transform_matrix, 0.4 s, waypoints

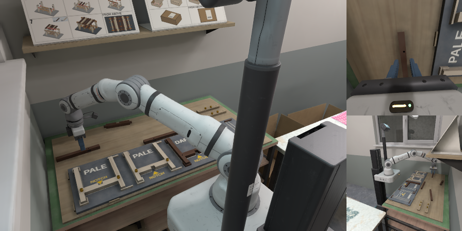R 687 366 53, 0 0 -100, -100 3 0, 30. Base. Camera -311 446 751, 74 -43 -51, -51 -86 -1
matrix: -0.029 -1.000 0.001 0.687 -1.000 0.029 -0.003 0.366 0.003 -0.001 -1.000 0.053; gripper: 0.030
base: 0.000 0.000 0.000

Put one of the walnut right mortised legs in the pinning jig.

matrix: -0.024 -1.000 0.001 0.689 -1.000 0.024 0.002 0.369 -0.002 -0.001 -1.000 0.029
